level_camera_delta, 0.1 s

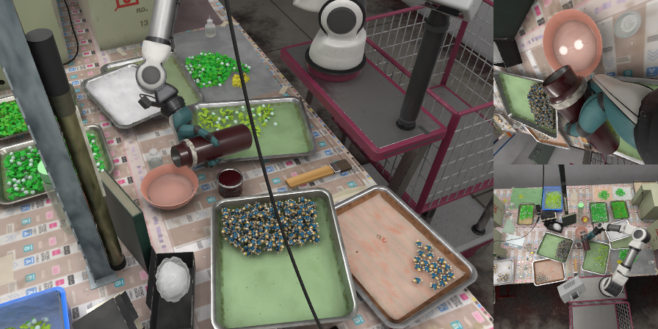R -80 784 821, 85 8 -52, -15 98 -10, 44, tips 15 16 123, 21 73 124, 5 77 124, -12 82 121. Camera 887, 0 71 71, 100 0 0

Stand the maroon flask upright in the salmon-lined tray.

R508493499496499504485t503535491i499480496m500486495r500493499
